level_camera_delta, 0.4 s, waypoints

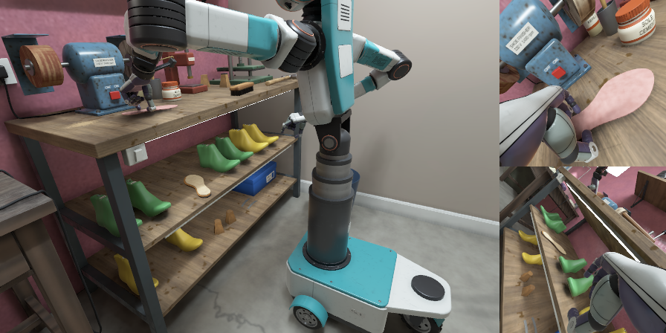R 170 389 1230, -46 87 17, -88 -42 -20, 38, tips 15 9 115, 15 87 116, 7 36 86, -9 32 79, -18 32 70. L -367 172 884, 0 100 0, 84 0 -54, 15, tips 18 -23 105, 17 -74 105, 7 -32 70, -8 -29 64, -17 -31 57. Camera 1021, -2 41 91, 100 6 0

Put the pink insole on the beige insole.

R500500500500500500499t500500500i500499500m499499500r500499499l500500501 L506478493500499500485t500484493i503518492m500499500r499500499l501500501
